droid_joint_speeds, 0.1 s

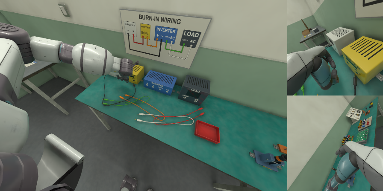R joints -7 9 70 144 71 -58 70, 361 -540 302, 87 45 -19, 43 -89 -13, 119, tips 21 -14 152, 30 130 154, 6 130 155. L joints 119 64 -120 114 -133 86 -37, 667 442 76, 20 -3 -98, -18 -98 -1, 0, tips 24 -45 133, 27 -71 135, 9 -54 93. Torso joints 468. Base. Head 26 51. Camera 191 33 623, 57 28 -77, 44 -90 0

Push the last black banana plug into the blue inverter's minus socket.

[-0.01, -0.02, -0.02, 0.00, -0.01, 0.00, -0.02, 0.00, 0.000, 0.000, 0.000, 0.000, 0.000, 0.000, 0.000, 0.000, 0.000, -0.17, -0.27, 0.01, 0.04, -0.03, 0.07, 0.18, 1.00, 0.000, 0.000, 0.000, 0.000, 0.000, 0.000, 0.000, 0.000, 0.000, 0.007, 0.000, 0.000, 0.00, 0.00, 0.00]
